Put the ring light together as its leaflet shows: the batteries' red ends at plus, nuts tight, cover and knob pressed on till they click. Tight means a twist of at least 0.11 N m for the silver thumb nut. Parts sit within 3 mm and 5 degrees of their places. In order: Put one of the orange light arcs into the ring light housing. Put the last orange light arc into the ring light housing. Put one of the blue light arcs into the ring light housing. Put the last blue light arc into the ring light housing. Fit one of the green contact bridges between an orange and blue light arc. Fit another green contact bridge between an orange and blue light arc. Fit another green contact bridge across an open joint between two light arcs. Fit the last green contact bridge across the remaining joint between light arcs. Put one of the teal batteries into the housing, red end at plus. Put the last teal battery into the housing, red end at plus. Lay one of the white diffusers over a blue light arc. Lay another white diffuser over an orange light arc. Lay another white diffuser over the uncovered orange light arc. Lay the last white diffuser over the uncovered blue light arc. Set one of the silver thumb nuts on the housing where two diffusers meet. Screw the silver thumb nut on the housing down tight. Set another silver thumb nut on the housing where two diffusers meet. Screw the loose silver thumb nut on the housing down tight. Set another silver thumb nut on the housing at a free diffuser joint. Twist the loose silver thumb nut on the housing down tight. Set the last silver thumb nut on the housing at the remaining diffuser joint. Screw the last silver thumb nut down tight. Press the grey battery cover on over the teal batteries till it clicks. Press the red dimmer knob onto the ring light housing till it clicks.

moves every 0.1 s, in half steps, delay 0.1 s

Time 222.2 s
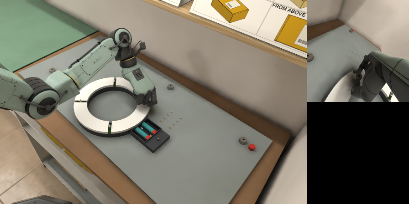C546 R500675420500600500571501429014t522532629i524577631m508554575r486551568e420630373

R501502497499434498500t500499500i499503500m500499503r500499503
R502500499499434498500t500501500m500499507r500499506
R502500499502434499500m500500507r500499506
R502500499502434499500m500500507r500499507
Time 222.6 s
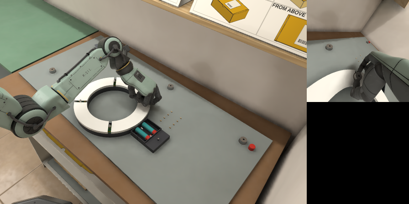C546 R500675419500600500596500473016t522532629i523580631m508553582r487550573e413637362

R501500502502434499500m500500506r500499506
R503500501502434499500m500499506r500499504
R503500501502434499500r500499502
R501502502502436499500
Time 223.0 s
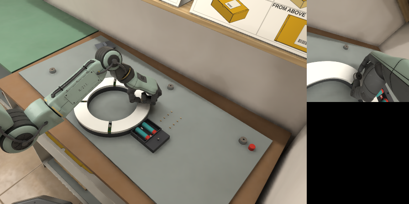C546 R501675420500600499597500524015t522532629i523580631m508552589r487549579e410640353

R501502502502436499500
R502500499501436502500
R503500501501438502500
R501502502501438502500
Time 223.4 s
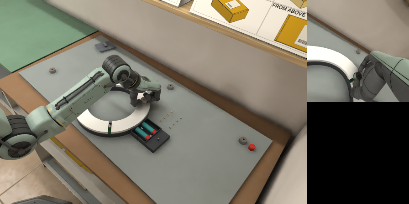C546 R501675420501600499574500567015t522532629i523580631m508552589r487548579e413640350

R501502502501436502500
R501500504503434501500
R501500502501432502500
R501498502501432502500
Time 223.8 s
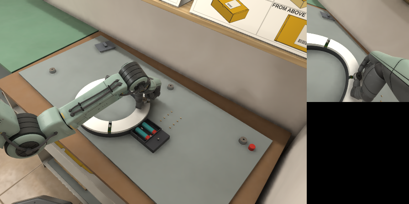C546 R501675420501600500538500592015t522532629i523580631m508552589r487548579e419638350

R499498503501434504500
R499500503501434502500
R498500501499434503500
R499498503499434503500
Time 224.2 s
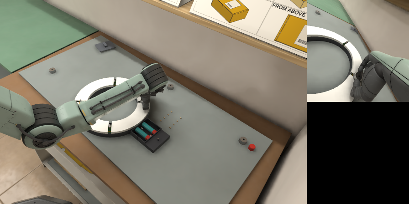C546 R501675421501600500481500598015t522532629i523580631m508552589r487548579e434630355

R501498502499446503500
R498498501499464503500
R498498501501480502500
hold
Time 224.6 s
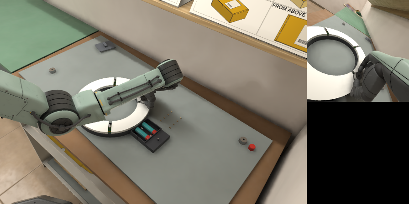C546 R501675421500600501452500588015t522532629i523580631m508552589r487548579e443623359

hold
hold
R500502500500502500500t500501500i500499500
R500502500500504500500t500504500i500496500
Rt500505500i500495500
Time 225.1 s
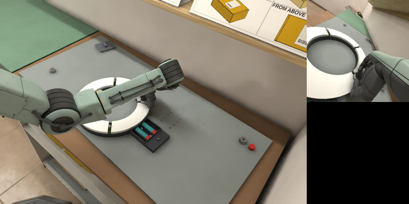C546 R501675421500600501453499588014t522532629i523580631m508552589r487548579e442623359

R500500500500504500500t500499500i500495500
R498500501t500499500i501495500
R498500501500506500500t500501499i500498499
R500500500498520501500t501506498i501495497m500500497r500500498
